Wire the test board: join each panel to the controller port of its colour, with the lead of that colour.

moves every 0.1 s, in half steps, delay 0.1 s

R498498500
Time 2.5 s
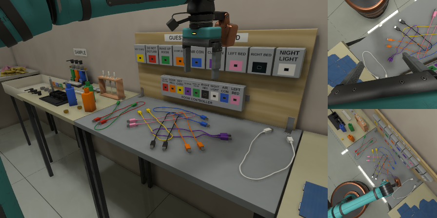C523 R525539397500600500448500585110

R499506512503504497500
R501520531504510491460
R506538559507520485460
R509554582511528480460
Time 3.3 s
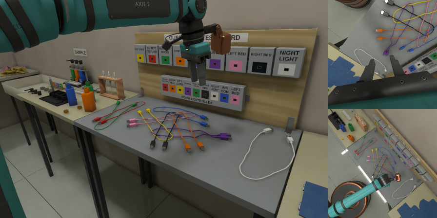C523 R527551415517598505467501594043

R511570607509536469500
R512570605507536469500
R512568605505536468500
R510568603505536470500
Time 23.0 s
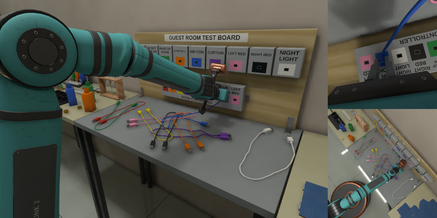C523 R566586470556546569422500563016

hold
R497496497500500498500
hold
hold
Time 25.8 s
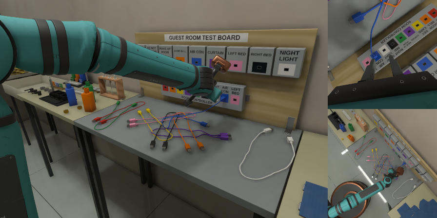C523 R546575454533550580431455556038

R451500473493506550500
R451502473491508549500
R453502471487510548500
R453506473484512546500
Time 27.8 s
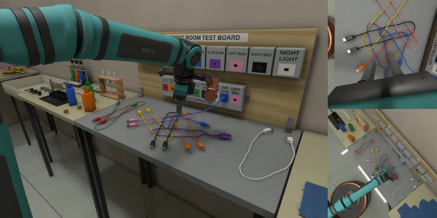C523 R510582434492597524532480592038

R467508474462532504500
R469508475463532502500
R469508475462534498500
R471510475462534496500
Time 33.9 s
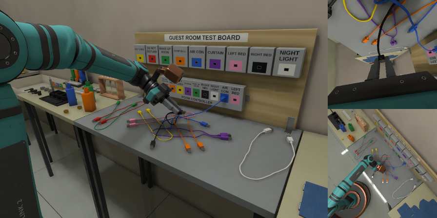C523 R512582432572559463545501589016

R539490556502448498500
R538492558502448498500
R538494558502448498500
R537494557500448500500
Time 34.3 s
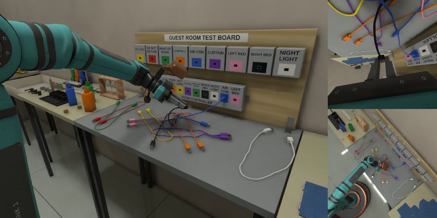C523 R518581442580559485518500598016

R537494557500448500500
R537496557502450500500
R537496557502450498500
R535498557502448498500
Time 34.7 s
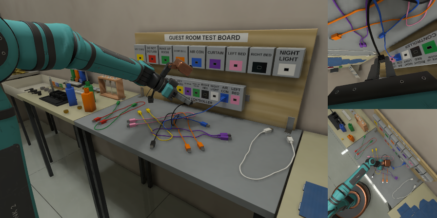C523 R524581451580559508489501599016

R533500556502448498500
R533502554502448500500
R533502554502448500500
R533504554502448500500
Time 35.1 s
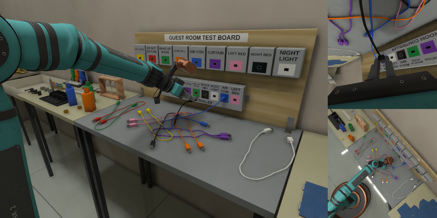C523 R530581461575559530462501592016

R531506554504450501500
R530506550504452501500
R529508545502456500500
R527506543502460498500
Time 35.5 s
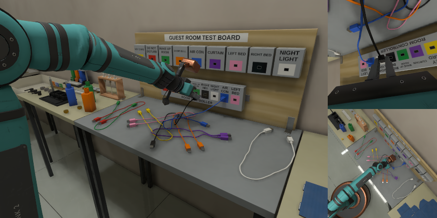C523 R534583470563559550437500578016

R526506541502466498500
R524506538502470498500
R524506532502480498500
R521504527502488498500
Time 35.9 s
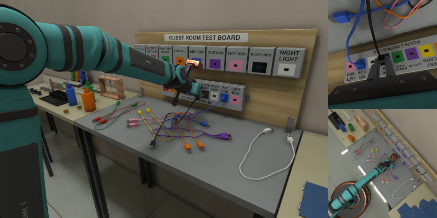C523 R539585478552558563423500564016

R515502518
R510502510
hold
hold
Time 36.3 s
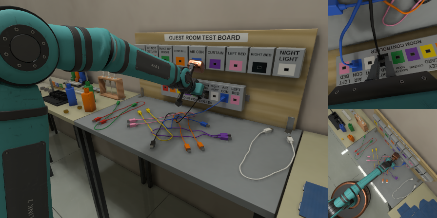C523 R541585480551558564422500562016

hold
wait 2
R505496505
R510494512
R515494518500500502500
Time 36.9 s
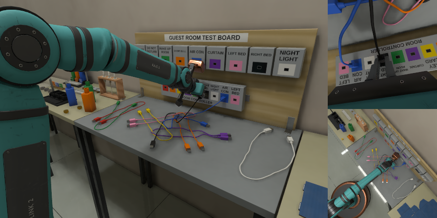C523 R542585481551558564422500562016

R515494518
R513496513
R508496510
R508496508
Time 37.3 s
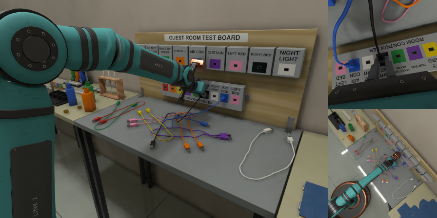C523 R544585483550559563422500562016

hold
hold
R500498500
R495500493
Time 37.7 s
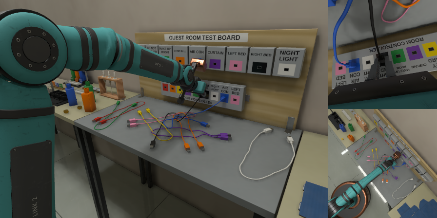C523 R544585483550559563422499562016

R492500488
R490500488
R490496488
hold
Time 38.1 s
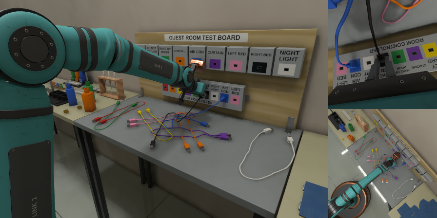C523 R543585482550558564422500562016

hold
hold
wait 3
R502496502
R505496505500500498500
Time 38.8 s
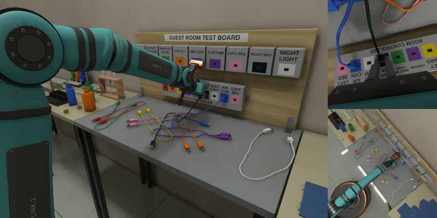C523 R542585482550558564422500562016

R508498510
R510498510
R508498510
R507496506
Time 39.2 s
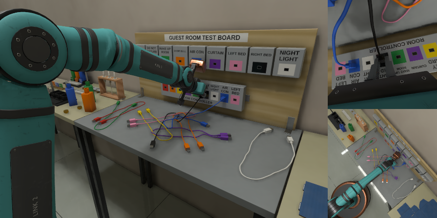C523 R544586483551558564422500562016

hold
R507496506
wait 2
R500496498
R494496490
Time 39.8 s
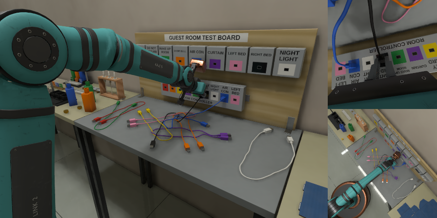C523 R544586483550559563422500562016

R490496488
R489496485
R490494488
hold
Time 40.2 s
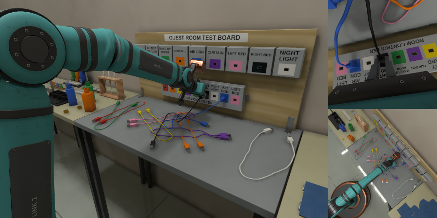C523 R543586482551558564422500562016

hold
hold
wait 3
R504494501502500498500
R507492506
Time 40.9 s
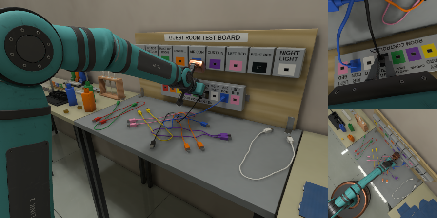C523 R542586481551558564422500562016

R510492508504500499500
R512494511
R510496510
R507496508
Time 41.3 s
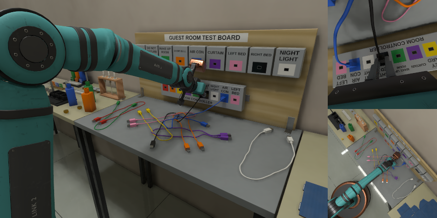C523 R544585483551556565422500562016

hold
hold
R500496498
R494496490
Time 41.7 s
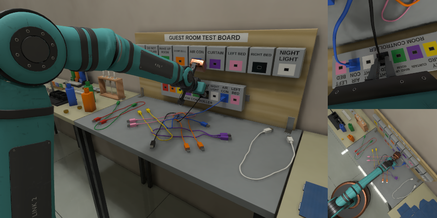C523 R544585483551557564422500562016

R490496488
R489496485
hold
hold
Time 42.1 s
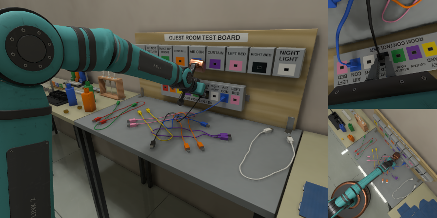C523 R543585482551556565422500562016

R497498495
hold
hold
R498496498
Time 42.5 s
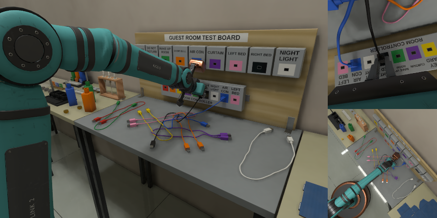C523 R543585481551556565422500562016

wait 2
R502504502498500502500
R505510507495500503500
R508512512
R510508512
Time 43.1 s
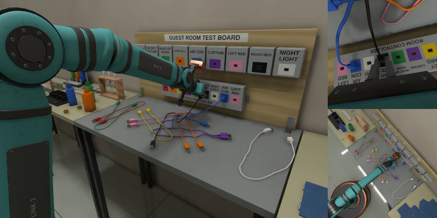C523 R543586482551558564422500562016

R508504510
R507498508
R505496505
hold
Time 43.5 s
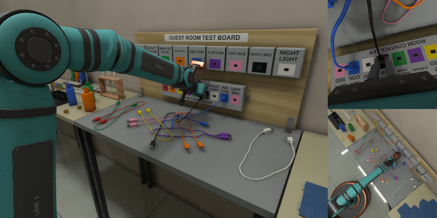C523 R544587484550559564422500562016

hold
R503496503502500498508
hold
R502494502502500498508
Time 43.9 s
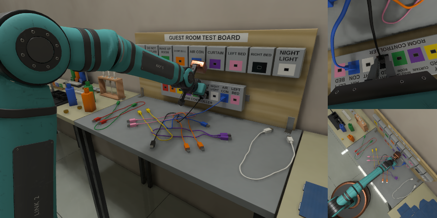C523 R544587484550559564422500562017

R500490500
R498488498503498497500
R498486498
hold
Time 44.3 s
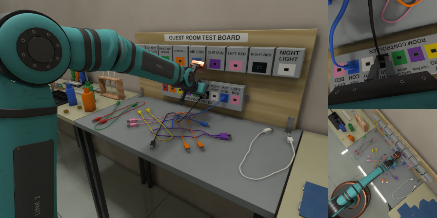C523 R545586484551558564421500562017

R497488497502500498500
hold
R498492498502500498500
hold
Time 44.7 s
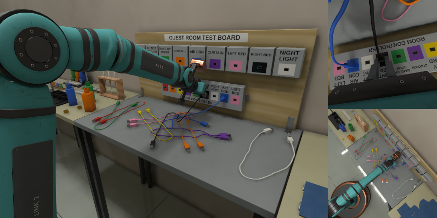C523 R544585484551557565421500562017

hold
hold
R500496498500500500490
hold
R503496503
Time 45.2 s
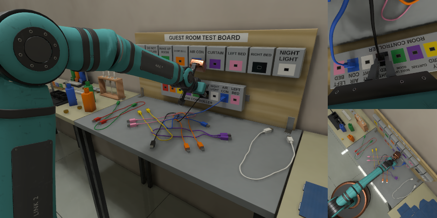C523 R544585484551556565421500562017

R508498508502500498500
R512498513
R515498518
R510498510507500495500
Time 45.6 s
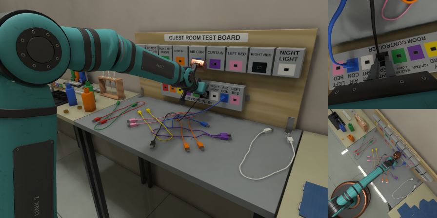C523 R545585485551556565421500562016

R507500508510500492500
R505498505503500497500
R505496505493500505500
R503494505490500508500
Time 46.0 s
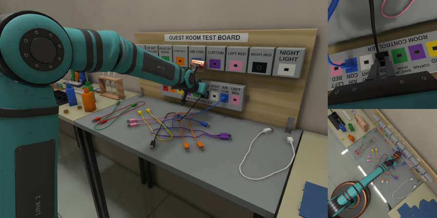C523 R546585486552553566421500562016

hold
hold
hold
hold
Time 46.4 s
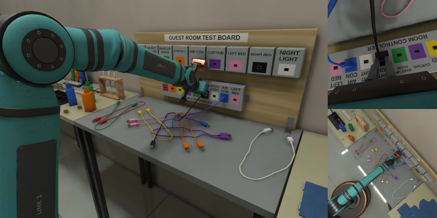C523 R546585486551557565421500562016

hold
R500500500500500502500
R500502500502500500500
R498502498500500500500
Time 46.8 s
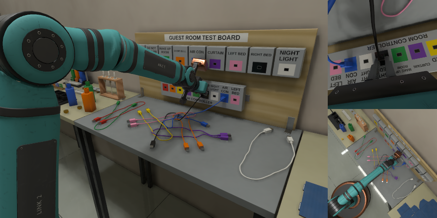C523 R546585486551556565421500562016

hold
hold
hold
hold
R500502498505500495508
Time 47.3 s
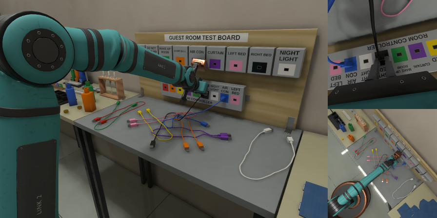C523 R546585486551555565421500562016

R500500498510500492500
R500498498513500488500
R500496500512500490508
hold
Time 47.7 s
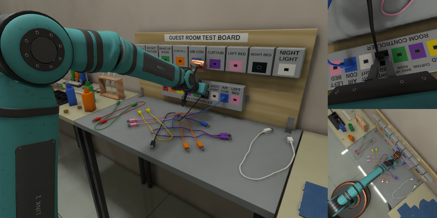C523 R547585486554550568421500562017

hold
hold
hold
hold
R500496500502500498490
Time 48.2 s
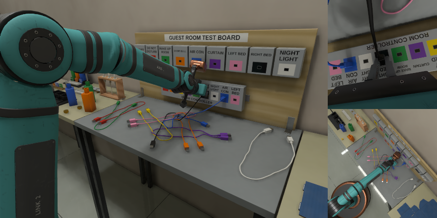C523 R547585487554548569421500561017

hold
R500498500
hold
hold
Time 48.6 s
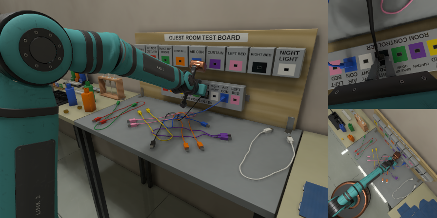C523 R547585487554547570421500561016

hold
hold
R502498502
R503498505
hold
